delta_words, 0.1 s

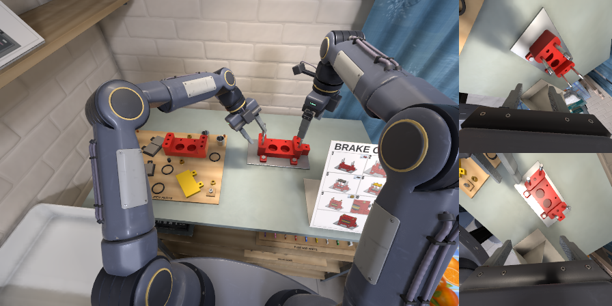R 246 420 459, 0 100 -1, 66 0 75, 100. L 97 514 509, 55 81 -17, 74 -38 55, 54. Base. Head 12 50. Camera 1501, 0 77 64, 100 0 0

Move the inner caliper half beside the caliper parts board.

R left 16 down 29 away 46 ccw 11 L left 30 down 18 away 22 tipaway 9 cw 13 tipleft 5 B500500500
